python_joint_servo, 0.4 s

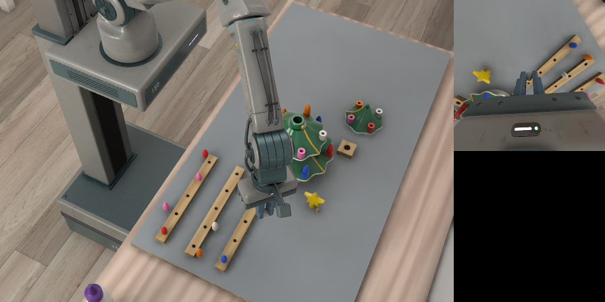R joints 8 50 -34 83 31 56 -8, 583 -287 96, 1 0 -100, -66 -75 0, 13. Torso joints 574. Base. Camera 786 -859 1155, -27 52 -81, 89 46 0
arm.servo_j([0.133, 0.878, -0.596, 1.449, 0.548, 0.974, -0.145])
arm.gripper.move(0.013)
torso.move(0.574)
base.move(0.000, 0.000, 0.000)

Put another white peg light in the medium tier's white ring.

arm.servo_j([-0.025, 0.767, -0.583, 1.496, 0.459, 1.016, -0.128])
arm.gripper.move(0.008)
